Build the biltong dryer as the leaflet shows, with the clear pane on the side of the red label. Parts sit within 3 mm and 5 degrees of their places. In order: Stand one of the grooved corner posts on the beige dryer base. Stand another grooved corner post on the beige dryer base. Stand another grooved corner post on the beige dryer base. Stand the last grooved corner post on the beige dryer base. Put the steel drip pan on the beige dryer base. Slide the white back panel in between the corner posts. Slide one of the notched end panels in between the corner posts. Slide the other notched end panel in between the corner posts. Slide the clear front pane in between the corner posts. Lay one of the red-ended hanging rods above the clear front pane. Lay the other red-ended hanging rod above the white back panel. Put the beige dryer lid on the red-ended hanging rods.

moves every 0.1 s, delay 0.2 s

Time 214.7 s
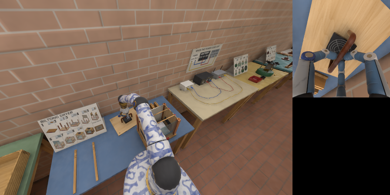C541 R444708406499600501440499580016t500480633i511507634m488507633e489606350

Ri494496499
Rt500505498i494495495m505496497
Rt500512493i486490486m514491489
Rt500518488i480486476m521487481
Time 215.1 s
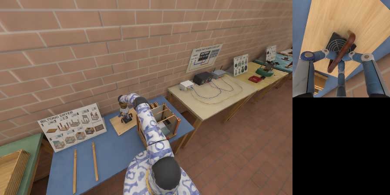C541 R444708406499600501440499580013t500479633i507506635m488507632e489606350

Rt500519487i481486476m520488480
R500497500t500519487i481486478m520487480
R500489500t500519488m520487481
R500479500
R500475500m520487480
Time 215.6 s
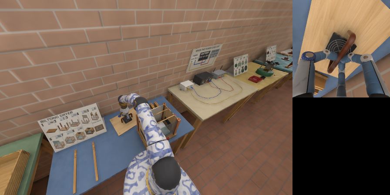C541 R444708406500600501440499580007t500482631i503505631m492506630e489606350

R501476500
R500484500
hold
hold
